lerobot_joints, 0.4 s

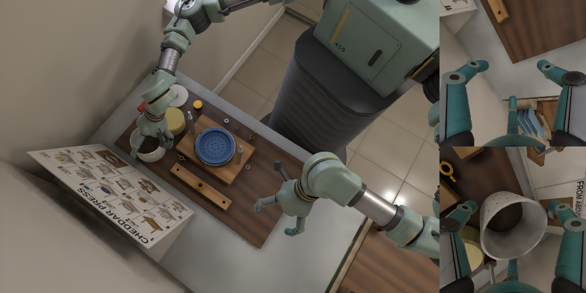R joints 67 36 -74 77 -149 85 -121, 660 -267 68, 38 -3 -92, 69 -66 30, 130, tips 0 -73 147, 64 37 147, -63 36 147. L joints 88 43 -87 118 -141 103 -119, 510 179 201, 32 -3 -95, -90 -32 -29, 93, tips 0 55 147, 47 -27 147, -47 -27 147. Torso joints 440. Base. Camera 705 174 1031, -22 -27 -94, -78 63 0
{"right_j1.pos": 66.9, "right_j2.pos": 36.4, "right_j3.pos": -73.9, "right_j4.pos": 77.0, "right_j5.pos": -148.9, "right_j6.pos": 84.7, "right_j7.pos": -121.3, "right_grip.pos": 91, "right_thumb_x.pos": 0.0, "right_thumb_y.pos": -73.1, "right_thumb_z.pos": 146.7, "right_index_x.pos": 63.6, "right_index_y.pos": 36.7, "right_index_z.pos": 146.6, "right_middle_x.pos": -62.6, "right_middle_y.pos": 36.1, "right_middle_z.pos": 147.0, "left_j1.pos": 88.2, "left_j2.pos": 43.2, "left_j3.pos": -87.1, "left_j4.pos": 118.0, "left_j5.pos": -140.5, "left_j6.pos": 103.5, "left_j7.pos": -119.2, "left_grip.pos": 65, "left_thumb_x.pos": 0.0, "left_thumb_y.pos": 54.7, "left_thumb_z.pos": 147.2, "left_index_x.pos": 46.7, "left_index_y.pos": -27.2, "left_index_z.pos": 146.8, "left_middle_x.pos": -46.8, "left_middle_y.pos": -27.0, "left_middle_z.pos": 146.9, "t1.pos": 439.7, "forward.pos": 0.0, "left.pos": 0.0, "turn_left.pos": 0.0}

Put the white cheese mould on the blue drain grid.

{"right_j1.pos": 66.8, "right_j2.pos": 36.4, "right_j3.pos": -73.9, "right_j4.pos": 76.9, "right_j5.pos": -148.9, "right_j6.pos": 84.5, "right_j7.pos": -121.3, "right_grip.pos": 76, "right_thumb_x.pos": 0.0, "right_thumb_y.pos": -60.1, "right_thumb_z.pos": 146.7, "right_index_x.pos": 53.2, "right_index_y.pos": 30.5, "right_index_z.pos": 146.6, "right_middle_x.pos": -53.4, "right_middle_y.pos": 31.0, "right_middle_z.pos": 147.0, "left_j1.pos": 88.2, "left_j2.pos": 43.3, "left_j3.pos": -87.1, "left_j4.pos": 118.0, "left_j5.pos": -140.5, "left_j6.pos": 103.5, "left_j7.pos": -119.2, "left_grip.pos": 65, "left_thumb_x.pos": 0.0, "left_thumb_y.pos": 55.2, "left_thumb_z.pos": 147.2, "left_index_x.pos": 47.0, "left_index_y.pos": -27.4, "left_index_z.pos": 146.8, "left_middle_x.pos": -47.1, "left_middle_y.pos": -27.3, "left_middle_z.pos": 146.9, "t1.pos": 439.7, "forward.pos": -0.1, "left.pos": 0.0, "turn_left.pos": 0.0}
